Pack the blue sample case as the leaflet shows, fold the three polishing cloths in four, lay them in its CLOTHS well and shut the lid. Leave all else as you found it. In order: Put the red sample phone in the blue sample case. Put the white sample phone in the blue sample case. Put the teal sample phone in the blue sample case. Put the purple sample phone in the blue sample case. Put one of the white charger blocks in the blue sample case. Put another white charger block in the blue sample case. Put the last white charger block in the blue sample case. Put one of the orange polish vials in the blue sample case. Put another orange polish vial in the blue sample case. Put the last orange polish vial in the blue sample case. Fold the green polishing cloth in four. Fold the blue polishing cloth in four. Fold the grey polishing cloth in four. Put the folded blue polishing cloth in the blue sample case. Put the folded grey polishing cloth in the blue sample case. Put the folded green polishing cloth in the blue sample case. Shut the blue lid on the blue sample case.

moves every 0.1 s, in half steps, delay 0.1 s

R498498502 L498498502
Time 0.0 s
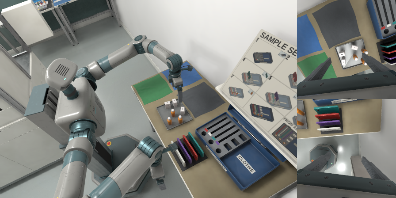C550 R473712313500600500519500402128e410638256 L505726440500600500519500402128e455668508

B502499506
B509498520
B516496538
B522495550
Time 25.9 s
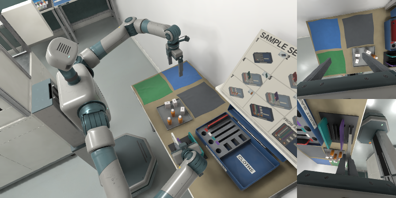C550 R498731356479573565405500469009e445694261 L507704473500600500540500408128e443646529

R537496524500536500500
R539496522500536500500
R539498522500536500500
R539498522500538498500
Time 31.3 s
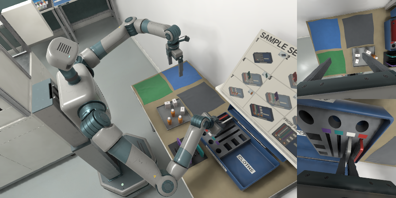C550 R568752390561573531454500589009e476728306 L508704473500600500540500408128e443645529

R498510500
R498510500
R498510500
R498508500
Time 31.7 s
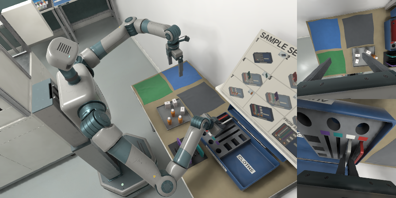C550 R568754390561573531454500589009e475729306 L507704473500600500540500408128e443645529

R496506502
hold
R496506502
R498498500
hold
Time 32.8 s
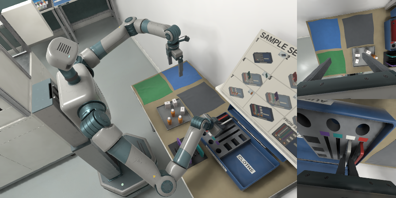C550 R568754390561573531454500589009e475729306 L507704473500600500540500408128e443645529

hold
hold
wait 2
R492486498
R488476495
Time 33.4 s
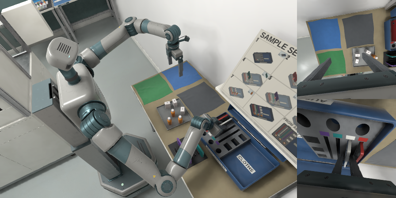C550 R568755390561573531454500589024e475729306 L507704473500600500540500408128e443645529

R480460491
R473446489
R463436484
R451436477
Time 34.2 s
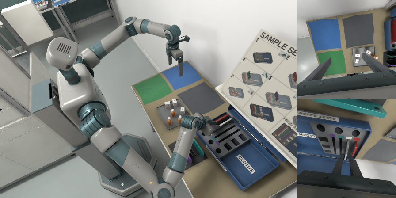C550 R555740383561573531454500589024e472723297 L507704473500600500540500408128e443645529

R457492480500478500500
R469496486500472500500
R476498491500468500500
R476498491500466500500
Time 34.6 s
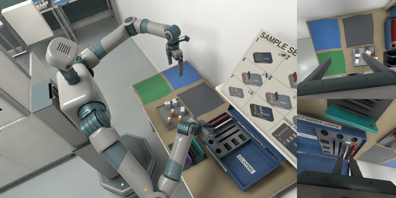C550 R548739380557572539443500582024e467718286 L507704473500600500540500408128e443645529

R476498491500464500500
R476498491500464500500
R476498491500466500500
R476498491500466500500
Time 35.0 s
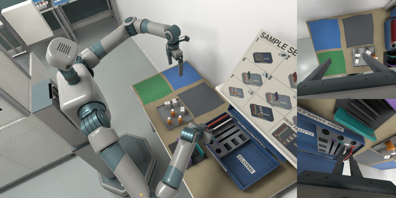C550 R544739378547573550427500569024e463710278 L507704473500600500540500408128e443645529

R479496489500466500500
R477496489500466500500
R477496489500466500500
R476496491500466500500
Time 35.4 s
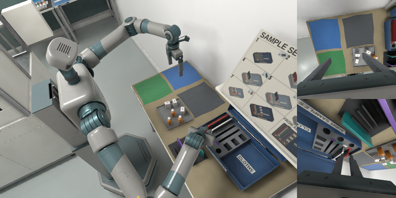C550 R540739376535573559414500551024e461702272 L507704473500600500540500408128e443645529

R477498489500466500500
R477498489500466500500
R475498489500466500500
R475498489500466500500
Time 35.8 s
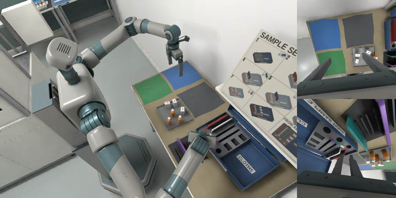C550 R537739374524573564406500535024e461699271 L507704473500600500540500408128e443645529

R475498489500464502500
R475498487500464500500
R475498487500466500500
R475498487500466500500
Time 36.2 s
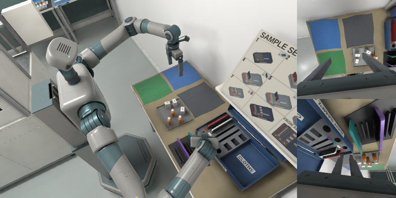C550 R533739372510573568401500514024e462699271 L507704473500600500540500408128e443645529

R475498487500466500500
R475498487500466500500
R475498487500466500500
R475498487498466500500
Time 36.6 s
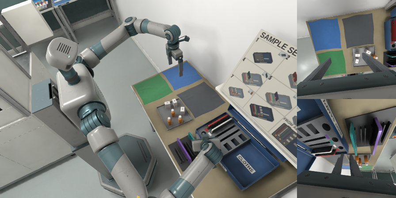C550 R529739369496573569400500494024e463700273 L507704473500600500540500408128e443645529

R475498485498466500500
R475498485498466500500
R475498485500466502500
R477504487500468502500
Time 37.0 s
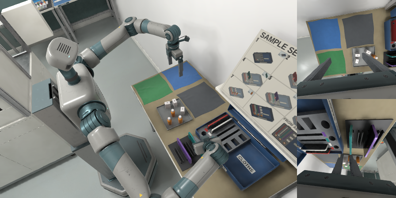C550 R526740366483573566403500474024e466701275 L507704473500600500540500408128e443645529

R478526495500474500500
R482548503498484500500
R486564507498492500500
R492566506
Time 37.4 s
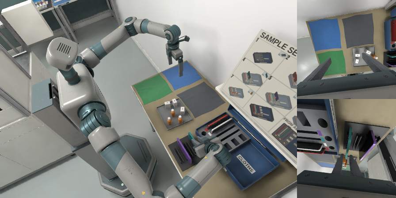C550 R523745366473573563408500461024e468704278 L507704473500600500540500408128e443645529

R496556504
R498540502
R496524502
hold
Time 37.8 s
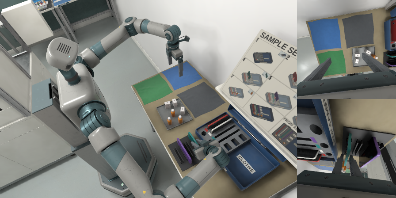C550 R522754366472573563408499460024e467708280 L507704473500600500540500408128e443645529

hold
R498498500
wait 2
R498496500500500500476
hold
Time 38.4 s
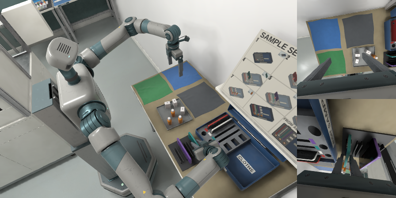C550 R522755366473573562408499460024e467709280 L507704473500600500540500408128e443645529

hold
hold
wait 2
R498486502
R498472502
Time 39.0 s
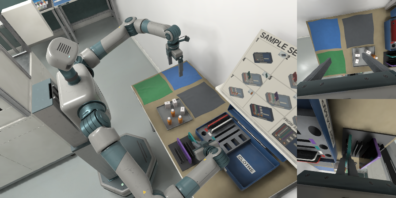C550 R522755366472573562408499460009e467708280 L508704473500600500540500408128e443645529

R498450502
R498434500
R498414500
R498402500
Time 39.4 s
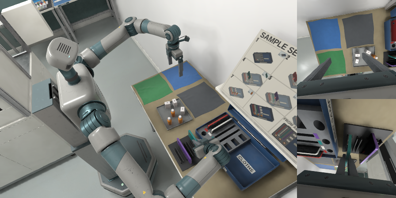C550 R522747366473573562408499460009e468706279 L507704473500600500540500408128e443645529

R500404502502504500500
R502418502502508500500
R506446504502518500500
R512470507500528500500
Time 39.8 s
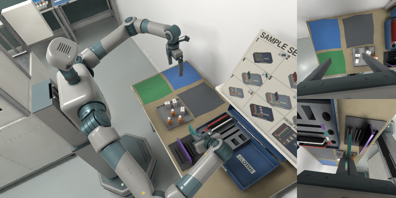C550 R523731366476573564406500465009e470699277 L507704473500600500540500408128e443645529

R516488507500534500500
R518494507500536500500
R518498507502536498500
R518498507502536498500
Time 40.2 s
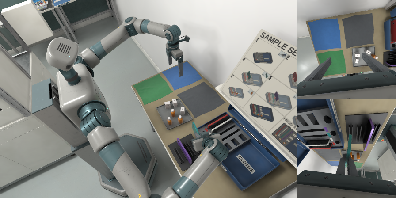C550 R526730367487573567402499482009e467696274 L507704473500600500540500408128e443645529

R518498505500536500500e479488481
R518498505500536500500e481490483
R518498505500538500500
R518498505500538500500
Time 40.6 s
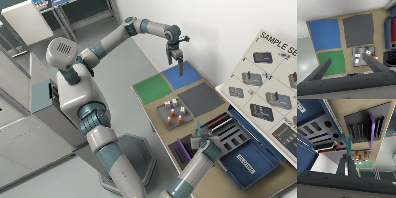C550 R530731368502573568400500504009e463693270 L507704473500600500540500408128e443646529

R518498503500536498500
R518498503500536498500
R518498503500536500500
R518498503500538500500
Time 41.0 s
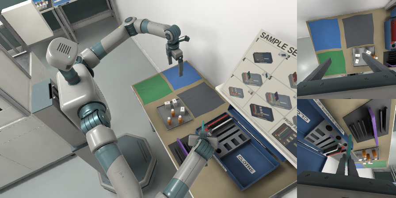C550 R533731369518573566403500526009e460689266 L507704473500600500540500408128e443646529

R518498503500536500500
R518498501500536498500
R516498501502536498500
R516498503502536500500
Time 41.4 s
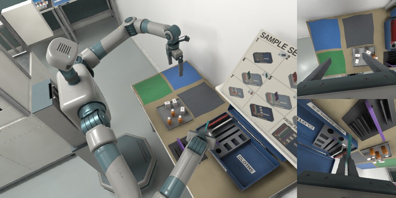C550 R537731369531573560411500546009e459686265 L508704473500600500540500408128e443646529

R516498503500536500500
R516498501500538500500
R516498501500538498500
R516498501500538498500
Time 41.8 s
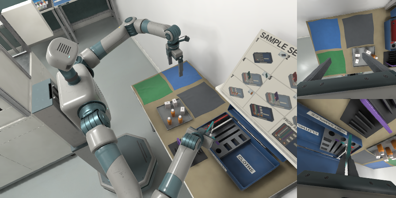C550 R540732369544573552423500564009e459689266 L508704473500600500540500408128e443646529

R516498501500536500500
R516496501500536500500
R516496499500536500500
R518498501500536498500
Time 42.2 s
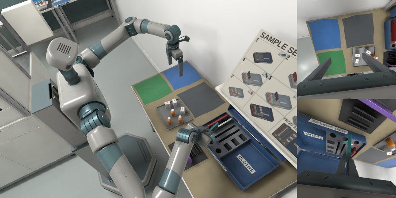C550 R543732369554573541439500579009e461697270 L507704473500600500540500408128e443646529

R528506507500530498500
R543514516500522498500
R561524529500514500500
R572532538
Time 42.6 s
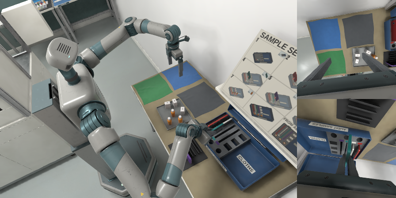C550 R549734371561573532453500588009e466707278 L507703473500600500540500408128e443646529

R580534544
R584532544
R578526542
R568520536
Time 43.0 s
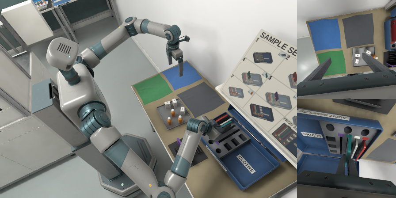C550 R564740378561573531455500589009e473716291 L508704473500600500540500408128e443645529

R547516526
R527516515
R512510507
hold
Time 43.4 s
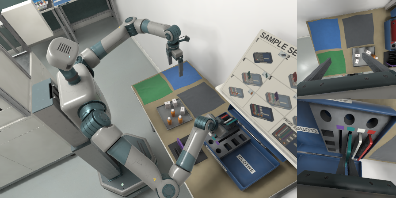C550 R572744382561573531455500589009e478719299 L508704473500600500540500408128e443645529

hold
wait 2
R498498502
R498500502
R498502502
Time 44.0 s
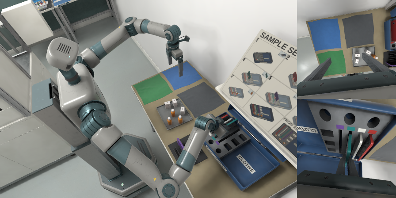C550 R572745382561573531455500589009e478720300 L507704473500600500540500408128e443645529

R498504502
R496506502
R496508500
R496510500
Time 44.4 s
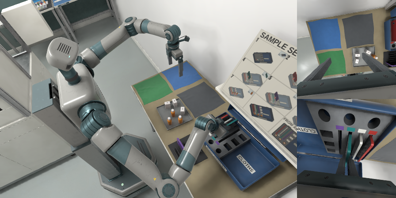C550 R573746383561573531455500589009e478720300 L508704473500600500540500408128e443645529

R498510500
R498512502
R498510502
R498512502
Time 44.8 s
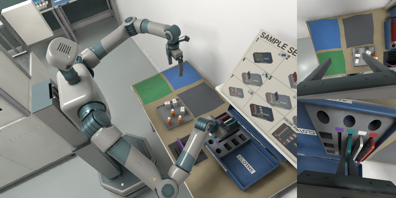C550 R572748382561573531455500589009e477721300 L507703473500600500540500408128e443645529

R498510500
R498510500
R498510500
R498510500
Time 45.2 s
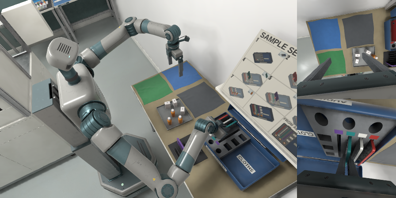C550 R572751382561573531455500589009e476722300 L507704473500600500540500408128e443645529

R498512502
R498512502
R498512502
R498508502
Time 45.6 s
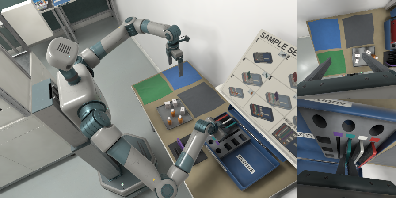C550 R572753382561573531455500589009e476723300 L507704473500600500540500408128e443645529

R498506502
R498504502
R498496500
hold
hold
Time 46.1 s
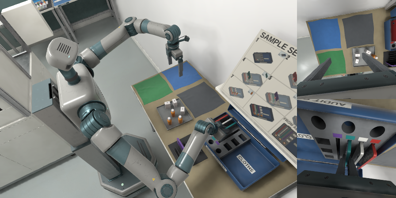C550 R572755382561573531455500589009e475724300 L507703473500600500540500408128e443645529

hold
hold
R498496502
R498496502500500498515
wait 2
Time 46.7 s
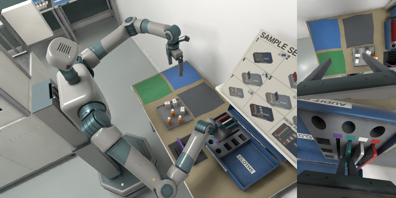C550 R573754382561573531455500589020e475724300 L507704473500600500540500408128e443645529

hold
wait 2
R494488500
R488476497
R480460493
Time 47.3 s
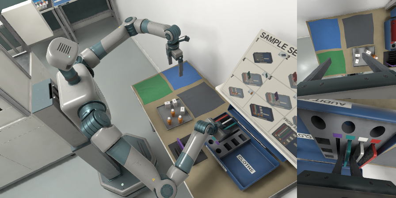C550 R572754382562573531455500589024e475724300 L507704473500600500540500408128e443645529

R475446489
R463438482
R451436477
R436450469
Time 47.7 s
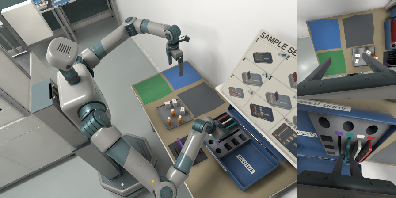C550 R568745380562572531455500589024e474719294 L507704473500600500540500408128e443645529

R424464466500498502500
R426478466500492502500
R431486470500486500500
R445492479500478500500
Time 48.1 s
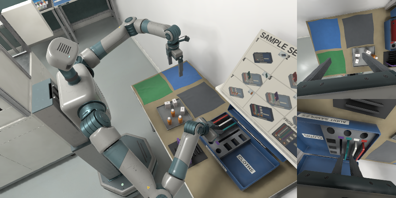C550 R557739375561573532454500589024e470715286 L507703473500600500540500408128e443646529

R453498486500472500500
R458500490500466502500
R458498492500466502500
R460496492500466500500
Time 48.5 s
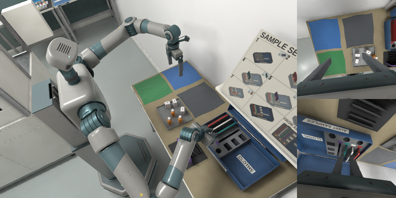C550 R549739372556573540441500581024e463706276 L507704473500600500540500408128e443646529

R460496492500466500500
R460498490500464500500
R458498490500464500500
R458498490500466500500
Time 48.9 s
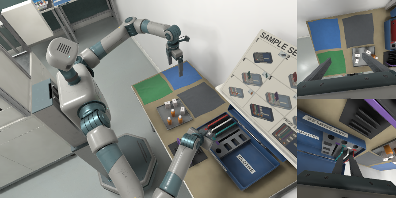C550 R542739370546573551426500567024e459696269 L507704473500600500540500408128e443646529

R458498490500466500500
R458496490500466500500
R459496488500466500500
R459498488500466500500
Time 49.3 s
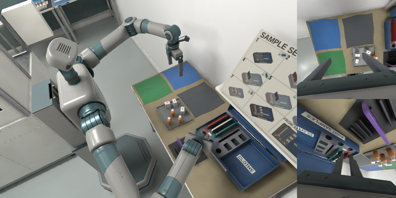C550 R536739368535573559414500551024e457685264 L507704473500600500540500408128e443646529

R459498488500466502500
R457498488500464502500
R459496488500464500500
R457498486500464500500
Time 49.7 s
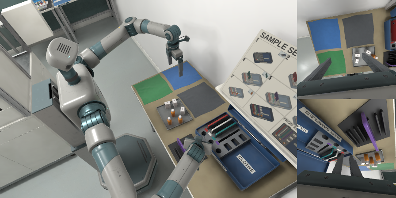C550 R529739366522573565405500532024e456677262 L507704473500600500540500408128e443646529

R457498486500466500500
R457496486500466500500
R455498486500466500500
R457496484500466500500
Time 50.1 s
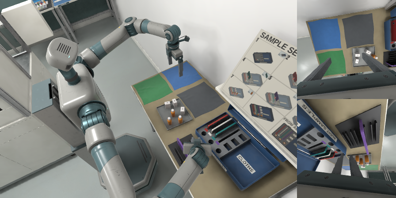C550 R522739364508573568401500512024e455674261 L507704473500600500540500408128e443646529

R455498484500466500500
R455498484500464500500
R455498484500464500500
R455496484500466500500
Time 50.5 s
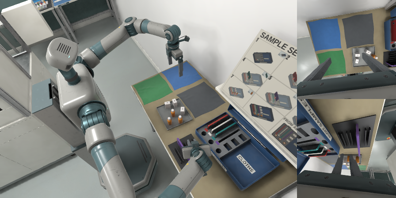C550 R516739361495573568400500492024e455674261 L507704473500600500540500408128e443646529

R455498484500466502500
R457498482500466502500
R459504486500468500500
R464526494498474500500
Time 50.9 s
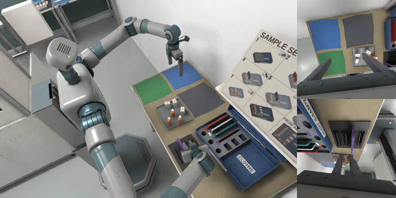C550 R509739358481573566404500472024e455679262 L507704473500600500540500408128e443646529

R472548503498484500500
R482564507
R490566505
R494556502
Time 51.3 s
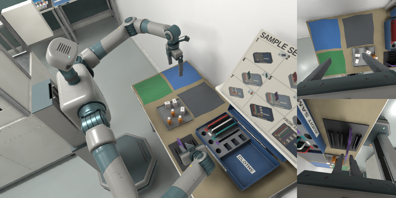C550 R504746358473573563408500461024e456686263 L507704473500600500540500408128e443646529

R496540502
R498522500
hold
hold
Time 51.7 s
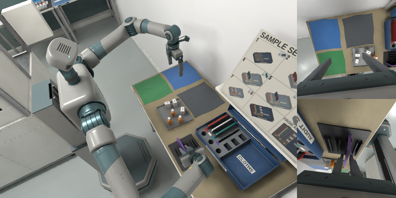C550 R504754358473573563408500461024e455692265 L507704473500600500540500408128e443646529

hold
R496498500500500500476
hold
hold
hold
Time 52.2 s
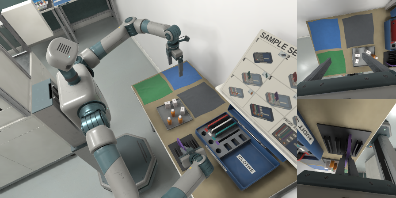C550 R504755358473573563408500461009e455692265 L507704473500600500540500408128e443646529

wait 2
R498486502
R498474502
R498450500
R498436500
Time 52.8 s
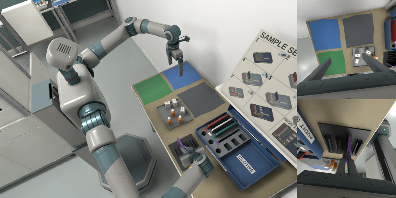C550 R504753358473573563408499461009e455691265 L508704473500600500540500408128e443646529

R504430500500506500500
R512438503500514500500
R520456505502524500500
R528474505502530500500
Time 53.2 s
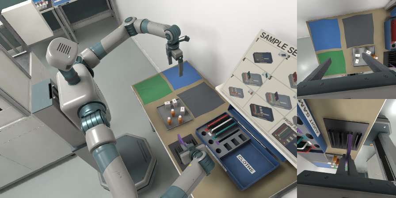C550 R506741358477573564406499467009e455681262 L507704473500600500540500408128e443646529

R532486506502534500500e497434488
R532490506500536498500
R534490504500538498500
R534490504500538498500
